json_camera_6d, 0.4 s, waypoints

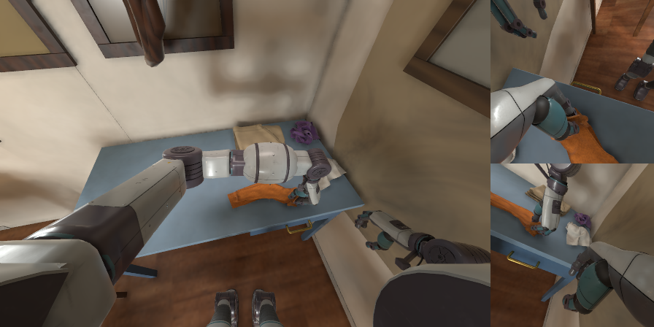R 446 262 606, -1 62 79, -3 -79 62, 46, tips 21 25 153, 30 91 155, 6 91 155. L 228 164 763, -45 35 82, -77 -62 -15, 1, tips 21 -42 154, 30 -63 155, 6 -64 155. Base. Head 0 52. Camera 1541, 0 -61 -79
{"right": {"position": [0.446, 0.262, 0.606], "rotation": [-1.000, 0.020, -0.024, -0.031, -0.786, 0.617], "gripper": 0.046, "thumb": [0.021, 0.025, 0.153], "index": [0.030, 0.091, 0.155], "middle": [0.006, 0.091, 0.155]}, "left": {"position": [0.228, 0.164, 0.763], "rotation": [-0.457, 0.701, -0.547, -0.769, -0.621, -0.153], "gripper": 0.001, "thumb": [0.021, -0.042, 0.154], "index": [0.030, -0.063, 0.155], "middle": [0.006, -0.064, 0.155]}, "base": [0.000, 0.000, 0.000], "head": [0.001, 0.909]}

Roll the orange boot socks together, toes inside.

{"right": {"position": [0.446, 0.262, 0.606], "rotation": [-1.000, 0.021, -0.023, -0.031, -0.786, 0.618], "gripper": 0.046, "thumb": [0.021, 0.025, 0.153], "index": [0.030, 0.091, 0.155], "middle": [0.006, 0.091, 0.155]}, "left": {"position": [0.224, 0.163, 0.764], "rotation": [-0.458, 0.696, -0.553, -0.846, -0.533, 0.031], "gripper": 0.000, "thumb": [0.023, -0.065, 0.147], "index": [0.029, -0.050, 0.150], "middle": [0.006, -0.059, 0.152]}, "base": [0.000, 0.000, 0.000], "head": [0.003, 0.909]}
